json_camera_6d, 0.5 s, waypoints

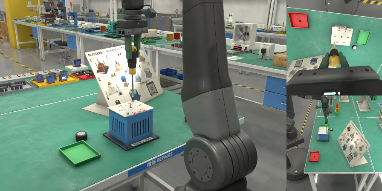R -37 -144 969, -1 95 32, -64 24 -73, 31. Base. Camera 469, 1 -95 -32
{"arm": {"position": [-0.037, -0.144, 0.969], "rotation": [0.766, 0.211, -0.607, -0.642, 0.238, -0.728], "gripper": 0.031}, "base": [0.000, 0.000, 0.000]}

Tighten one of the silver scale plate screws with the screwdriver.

{"arm": {"position": [-0.037, -0.150, 0.967], "rotation": [0.812, 0.201, -0.548, -0.583, 0.260, -0.769], "gripper": 0.021}, "base": [0.000, 0.000, 0.000]}
